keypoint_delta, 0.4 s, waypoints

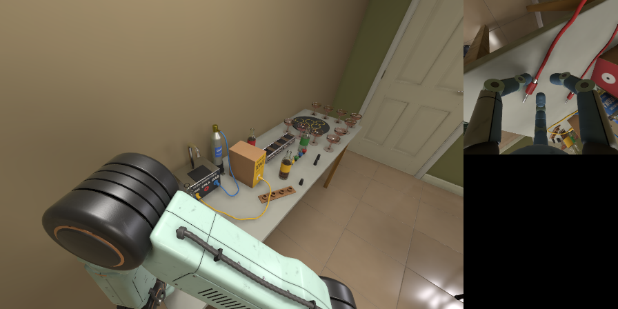R -221 734 241, -5 87 48, 11 -48 87, 35, tips 0 -26 146, 22 13 146, -22 13 147. Base. Head -38 38. Camera 771, 0 62 79, 100 0 0

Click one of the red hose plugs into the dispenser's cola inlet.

R515491530499508443453533438i500500500m500500500 B500500500
